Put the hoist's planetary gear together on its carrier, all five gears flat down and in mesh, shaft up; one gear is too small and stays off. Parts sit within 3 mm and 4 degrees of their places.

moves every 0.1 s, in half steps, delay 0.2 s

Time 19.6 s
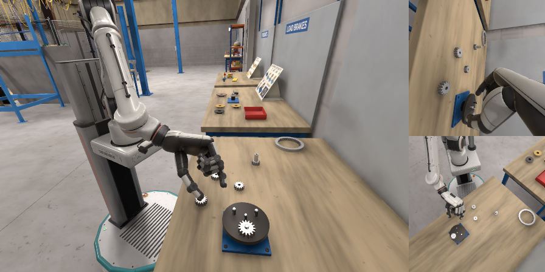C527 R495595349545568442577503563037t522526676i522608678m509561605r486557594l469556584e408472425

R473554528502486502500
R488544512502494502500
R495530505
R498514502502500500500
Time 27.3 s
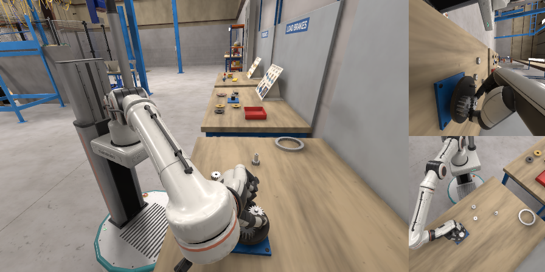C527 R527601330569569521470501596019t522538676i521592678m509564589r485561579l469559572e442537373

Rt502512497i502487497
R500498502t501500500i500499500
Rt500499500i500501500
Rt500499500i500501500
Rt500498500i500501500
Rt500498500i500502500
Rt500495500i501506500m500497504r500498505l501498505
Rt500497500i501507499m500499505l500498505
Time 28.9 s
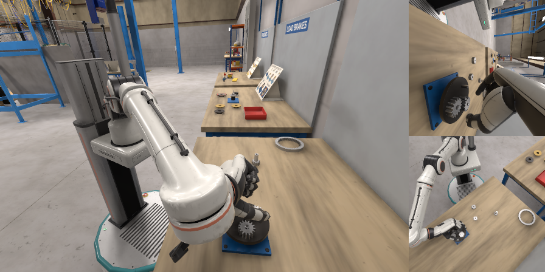C527 R526594333570569518474501597038t522526676i522608678m509562605r486556591l470554582e440523378

R479488545500512500500l500501502
R476490551500514502500r499501501
R473492555500514502500
R473492559500516500500r500500501
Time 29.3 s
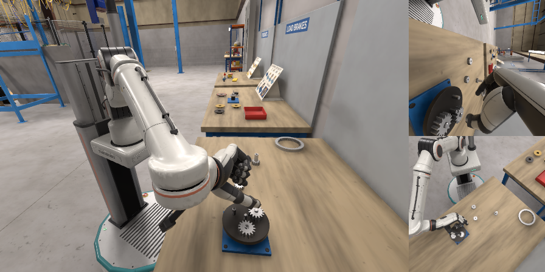C527 R522592342572569511484502599038t522526676i522608678m509562605r486557593l470555584e434504386

R472496562502518500500
R469498568502518500500
R469500572502518502500
R466504576502520502500
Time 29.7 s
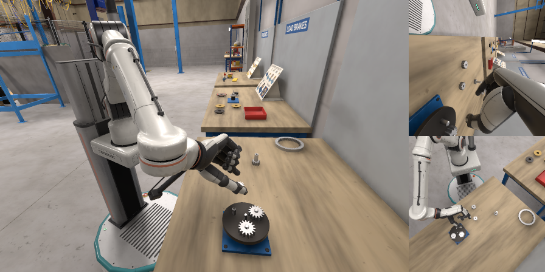C527 R517591354573569501497502600038t522526676i522608678m509562605r486557594l470556585e427489399

R466510578500522500500
R464516579500522500500
R464522579502522502500
R466534576502520500500
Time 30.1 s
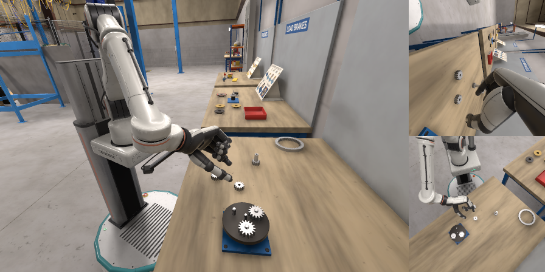C527 R510593370572569488515503599038t522526676i522608678m509562605r486557594l470556585e418478414

R472542564500516500500
R479546543500512500500
R488542524502506500500
R495528507
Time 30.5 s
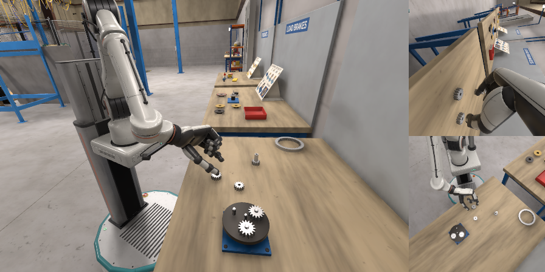C527 R503601385569569477529503596038t522526676i522608678m509562605r486557594l470556585e414474422

R498516502
hold
R500500500
hold
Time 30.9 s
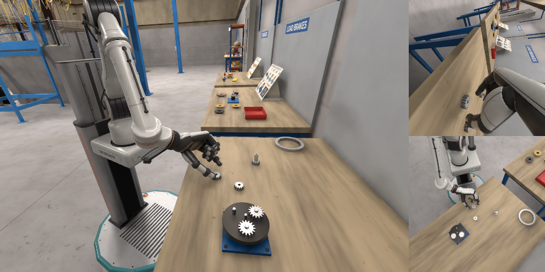C527 R502607387568569476531502595038t522526676i522608678m509562605r486557594l470556585e416475419

hold
hold
R498508502t500504500i500496500
R498520502500502500500t500505500i500495500
R498526500i500495500
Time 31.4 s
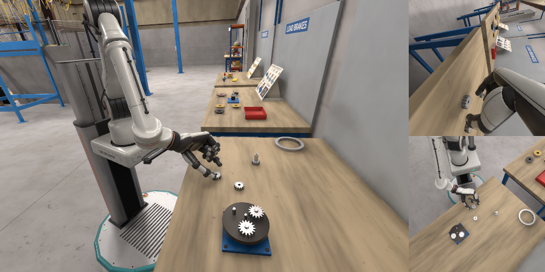C527 R502607386568569477531502595038t522526676i522608678m509562605r486557594l470556585e416476419

R498524500t499504500i499495500
R498516500t499504500i499495500
R498510502i500494500
Rt500504500i500494500
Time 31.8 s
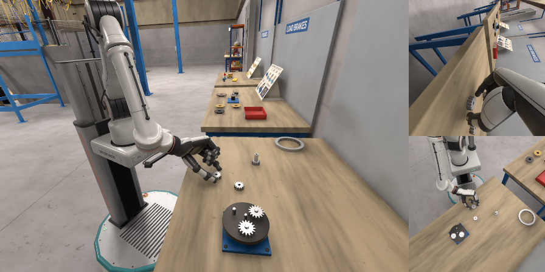C527 R502613387568569476531502595029t521532676i521602678m509562605r486557594l470556585e419478415

R500502500t500504500i500493500
Rt500504500i500492499
Rt500499500i501491499
Ri501492499
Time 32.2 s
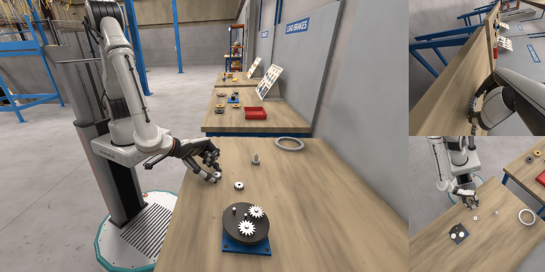C527 R502613387568569476531502595022t521536677i521598679m509562605r486557594l470556585e419478415

R498502500498500502500t500505499r500500499l500500499
Rt501515497i502485496m500500496r500501496l500500497
Rt502524494i504476492r500500496l501500496
R498502500t502523494i505473491m500500495r500500496l501501496
Rt502524494m500500495r500500496l501501496
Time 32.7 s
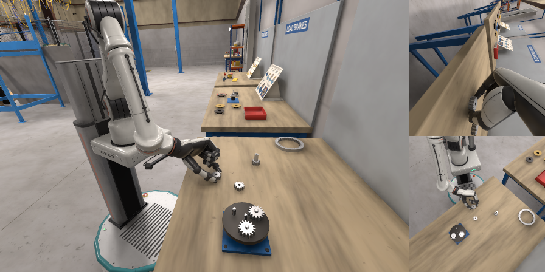C527 R502613387568569476531502595019t521538676i521594678m509562603r486557591l470556583e419478415

Ri504475492r500500496l501501496
Rm500500496r500501496l501501497
Rm500500496r500501496l500501497
hold
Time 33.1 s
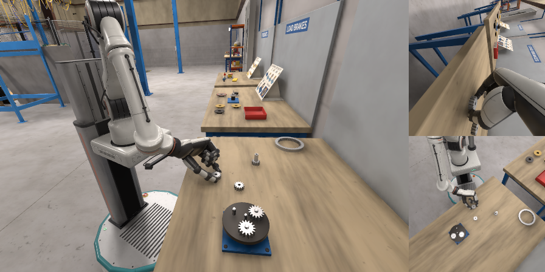C527 R502613387568569476531502595018t521538676i521593678m509562597r486557586l470557578e419478415

R498498500m500500496r499501496l500501497
R498484498m500500496l500501497
R501466494500502500500
R505446479500508500500t502522494i504478493m500502498r500502498l500501498
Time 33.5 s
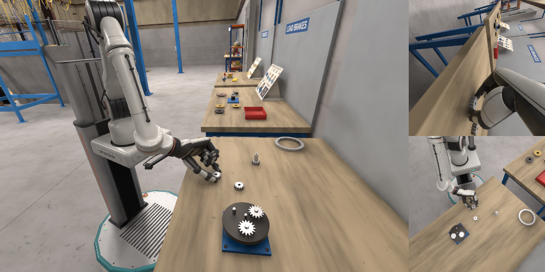C527 R502613387568569476531502595018t521538676i521593678m509562592r486558582l470558574e418477416

R508438461500516500500t501519495i503480494m500502498
R514438437500524500500t502522494i504477493r500502499
R516446422500528500500t502524493i504475492
R520454408500532500500
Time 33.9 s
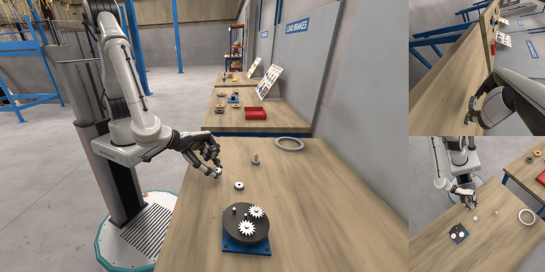C527 R503602380565569470540502592019t521538676i521593678m509564589r486560579l469560572e413474422

R522464406498534500500r499501500
R522472406498536500500
R522478406498536498500
R522486406498534498500
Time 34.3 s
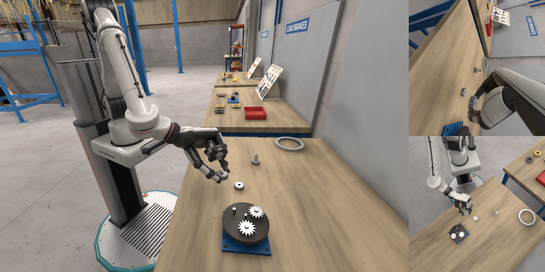C527 R508593359556570455561503580019t521538676i522593678m509564589r486561579l469560572e413474422

R519496416498532500500
R517504432498526500500
R511512455496518499500
R504514476496510499500
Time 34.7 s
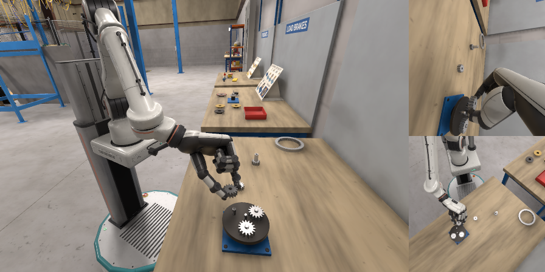C527 R512591338543570443578502562019t521538676i522593678m509564589r485561579l469560572e417477417

R499512494
R498506502
hold
hold
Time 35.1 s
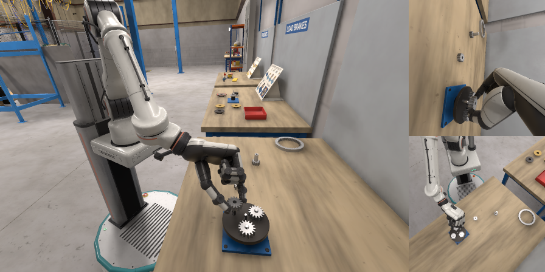C527 R513594333539570440582503557019t521538676i522593678m509564589r485561579l469560572e418478415

hold
hold
R498500502500502498500
R498502500500504498500
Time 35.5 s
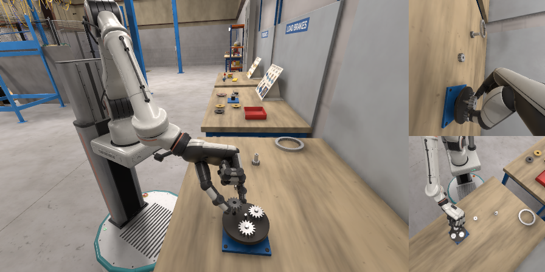C527 R513594333540569440582503557019t521538676i522593678m509564589r485561579l469560572e418478415

R498504500
R498506500
R498508502
R498510502
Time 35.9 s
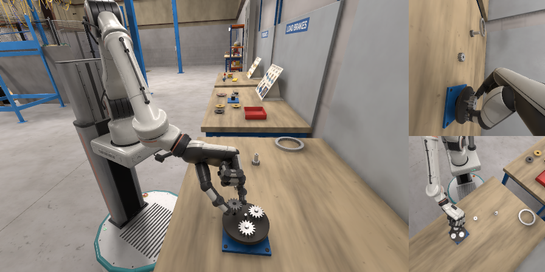C527 R513596333539569439583502556019t521538676i522593678m509564589r485561579l469560572e419478414

R498510502
R498510502
R498508502
R498508502
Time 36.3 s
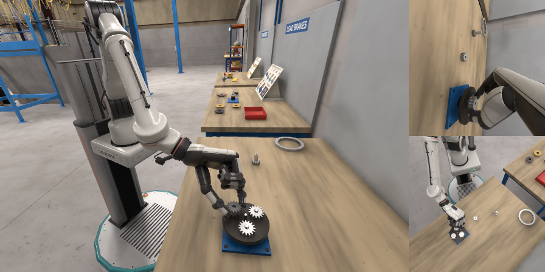C527 R513598333539569439583502556019t521538676i522593678m509564589r485561579l469560572e420479413

R498508502
R498510502
R498510502
hold
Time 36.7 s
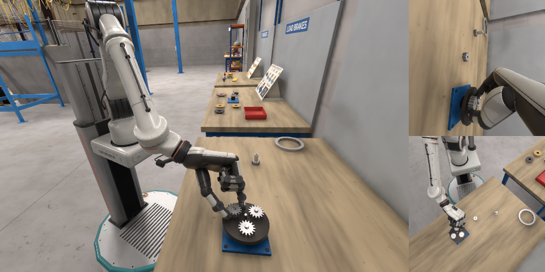C527 R513601333539569439583502556019t521538676i522593678m509564589r485561579l469560572e421480412

hold
Rt502518495i502482495
R500500500t501506499i501494499
Rt500499500i500501500
R498498502t500499500
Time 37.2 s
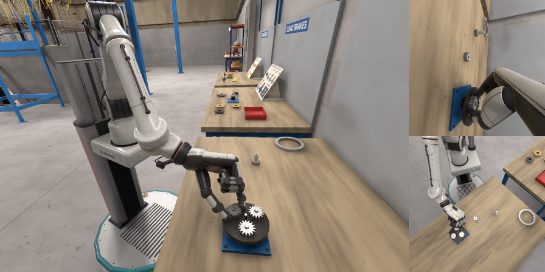C527 R513601333539569439583502556019t521538676i521593678m509564589r485561579l469560572e421480411

Rt500499500i500502500
Rt500498500i500502500
Rt500496500i500504500
Ri501504500
R500494500t500498500
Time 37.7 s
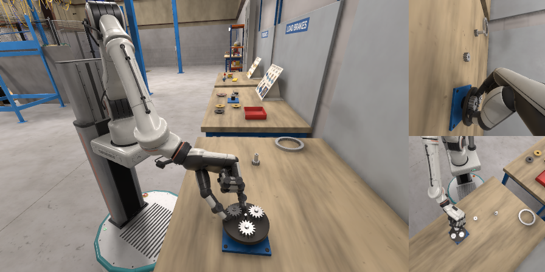C527 R513601333539569439583502556025t521534677i521597678m509564589r485561579l469560572e421480411

R500478500i501502500r501500500l499500500
R502464510i500501500m500499503r501499502l499499502
R513460536500496500500m500498509r501496505l500498505
R525468562498492500500t500501500i499500500m500497511r500497509l502496506
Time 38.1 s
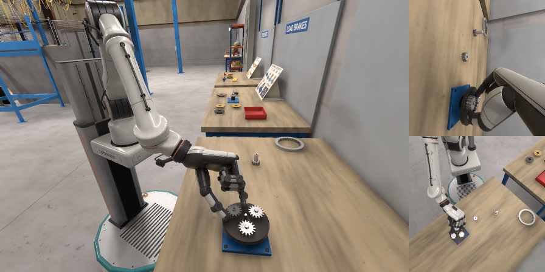C527 R513597334539569439583502556028t521532676i522600678m509564589r486561580l468559572e419478414

R534478584498488498500m500499510r499499506l501499505
R538486595500486498500m499500507r499499504l501500502
R539492601500484498500m499500503r500500503l501500502
R539494599500484498500m500501503r500500503l501500502
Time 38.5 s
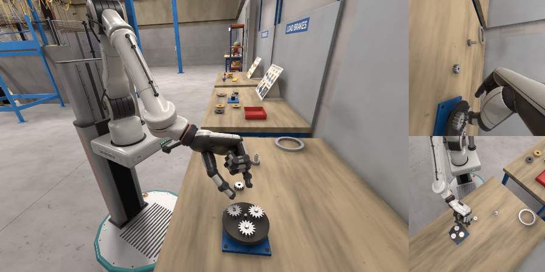C527 R520592350544568442578502562026t521533676i521600678m509561602r486558588l469557579e418475422

R539498599500486498500r500500503l500500502
R540500597502486498500m500501502r500500503l500500502
R538502597502484498500r500500503l500500502
R540502597500484498500l501500502
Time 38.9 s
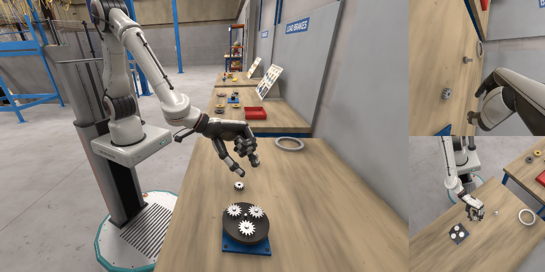C527 R530592372550568446572502570027t521533676i521600678m509562605r486557592l469557581e418473429

R540508597500484498500l501500502
R538510595503484496500
R535514588503486496500l500499501
R531518578500488498500l500499501
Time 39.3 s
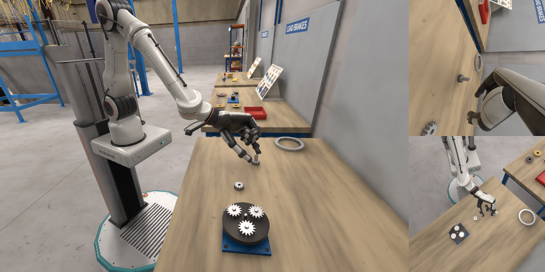C527 R539594394557567452563501577027t521533676i521600678m509562605r486557594l470556584e421473433

R523522558500490498500
R516522539502492498500
R507518519
R501512504
